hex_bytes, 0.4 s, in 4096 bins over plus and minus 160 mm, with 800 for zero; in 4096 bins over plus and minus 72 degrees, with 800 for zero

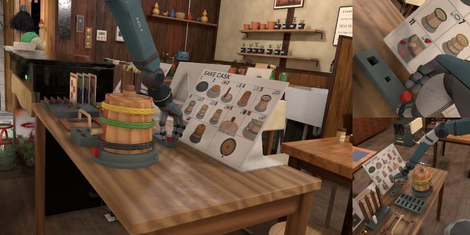R 3 289 1070, -1 100 -1, 71 1 70, 34, tips 15 22 125, 21 71 126, 4 71 125. Base. Camera 323, 2 20 98, 100 -9 0

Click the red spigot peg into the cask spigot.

8027F980B800800800B8380084C8008027AC8008007CC800800800800
